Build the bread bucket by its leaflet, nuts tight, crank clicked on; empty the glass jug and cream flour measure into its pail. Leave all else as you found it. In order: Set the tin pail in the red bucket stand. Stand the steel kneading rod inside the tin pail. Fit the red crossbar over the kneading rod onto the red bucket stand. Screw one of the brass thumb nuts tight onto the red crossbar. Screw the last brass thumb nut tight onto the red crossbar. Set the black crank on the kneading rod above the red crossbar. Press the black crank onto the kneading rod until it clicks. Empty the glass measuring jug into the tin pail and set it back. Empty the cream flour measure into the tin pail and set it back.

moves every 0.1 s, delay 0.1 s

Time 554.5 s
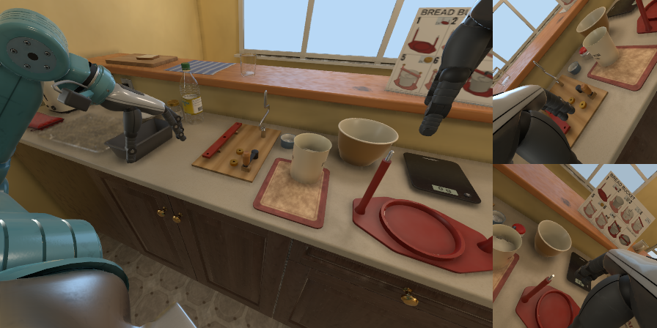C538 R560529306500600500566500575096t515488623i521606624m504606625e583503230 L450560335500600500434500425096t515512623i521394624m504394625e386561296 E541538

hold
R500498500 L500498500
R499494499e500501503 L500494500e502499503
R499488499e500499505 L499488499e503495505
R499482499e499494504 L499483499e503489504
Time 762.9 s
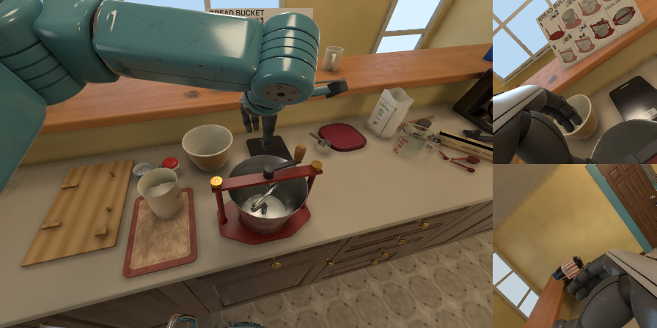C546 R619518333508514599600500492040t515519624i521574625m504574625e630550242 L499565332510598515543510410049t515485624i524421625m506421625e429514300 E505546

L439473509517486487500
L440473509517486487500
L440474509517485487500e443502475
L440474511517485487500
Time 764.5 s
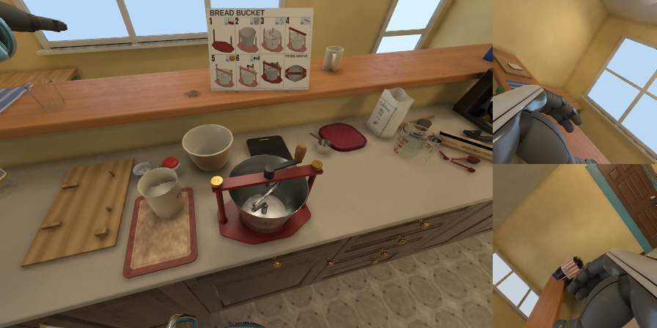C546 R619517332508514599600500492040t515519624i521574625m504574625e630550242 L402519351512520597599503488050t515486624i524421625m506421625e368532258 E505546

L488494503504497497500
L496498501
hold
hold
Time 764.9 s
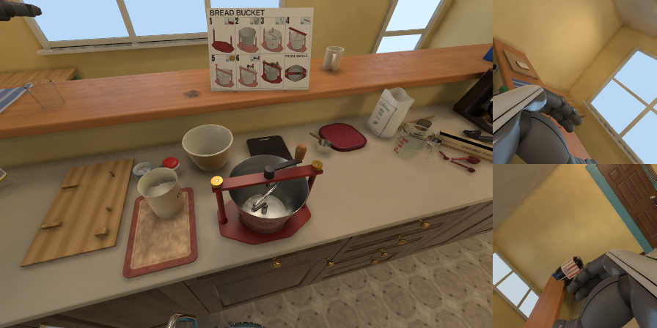C546 R619517332508514599600500492040t515519624i521574625m504574625e630550242 L397517352509515599600499491050t515486624i524421625m506421625e368532257 E505546

B500498501
B498493505
B495487511
B493479517
B491472523
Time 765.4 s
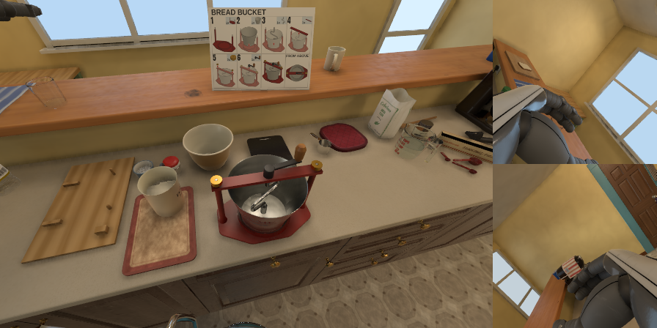C546 R619517332508514599600500492040t515519624i521574625m504574625e630550242 L397517352509515599600499491050t515486624i524421625m506421625e368532257 E505546

B490466528
B488460533
B486454537
B484448542
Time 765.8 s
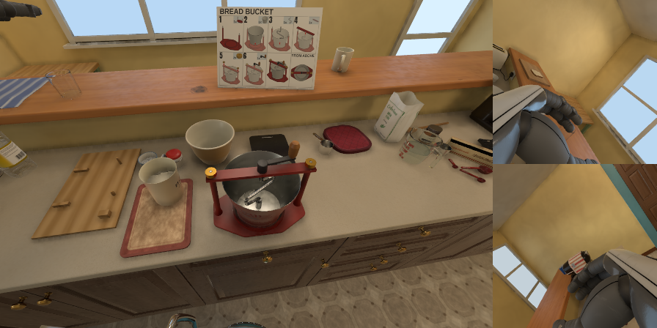C546 R619517332509514599600500491040t515519624i521574625m504574625e633550243 L397517352509515599600499491050t515486624i524421625m506421625e370532254 E505546

B484444545
B483440548
B482437551
B481435554
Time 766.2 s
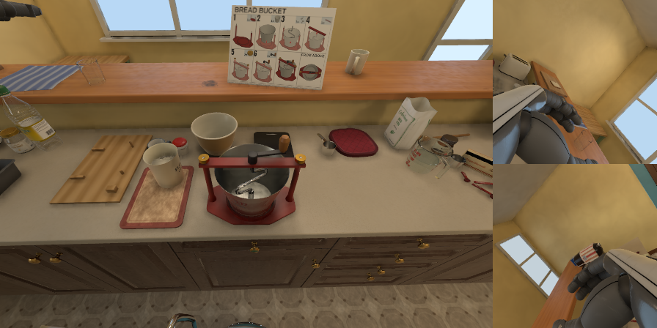C546 R619517332509514599600500491040t515519624i521574625m504574625e630550242 L397517352509515599600499491050t515486624i524421625m506421625e368532257 E505546

B481433555
B481432555
B481431556
B481431556
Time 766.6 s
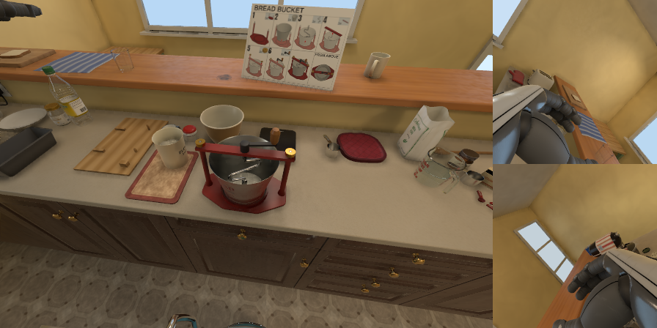C546 R619517332509514599600500491040t515519624i521574625m504574625e630550242 L397517352509515599600499491050t515486624i524421625m506421625e368532258 E505546

B481433554
B481435552
B482438551
B483441548
